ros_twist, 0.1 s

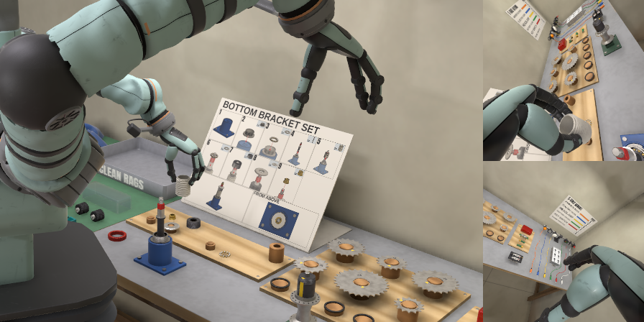R 331 -430 588, 0 0 -100, 100 0 0, 81, tips 13 -10 103, 18 89 104, 3 90 105. L 417 304 204, 1 0 -100, -85 52 -1, 26, tips 13 -19 104, 20 -57 106, 5 -58 106. Base. Camera -165 -1240 858, 40 85 -35, 91 -41 5

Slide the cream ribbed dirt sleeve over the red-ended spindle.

right_twist: {linear: {x: -0.003, y: 0.000, z: -0.001}, angular: {x: 0.00, y: 0.00, z: 0.00}}
right_gripper: {position: 0.081}
right_thumb: {thumb_x: 0.000, thumb_y: 0.000, thumb_z: 0.000}
right_index: {index_x: 0.000, index_y: 0.000, index_z: 0.000}
right_middle: {middle_x: 0.000, middle_y: 0.000, middle_z: 0.000}
left_twist: {linear: {x: -0.129, y: 0.011, z: 0.017}, angular: {x: -0.01, y: 0.00, z: -0.11}}
left_gripper: {position: 0.011}
left_thumb: {thumb_x: 0.000, thumb_y: 0.000, thumb_z: 0.000}
left_index: {index_x: 0.000, index_y: 0.000, index_z: 0.000}
left_middle: {middle_x: 0.000, middle_y: 0.000, middle_z: 0.000}
cmd_vel: {linear: {x: 0.000, y: 0.000}, angular: {z: 0.00}}
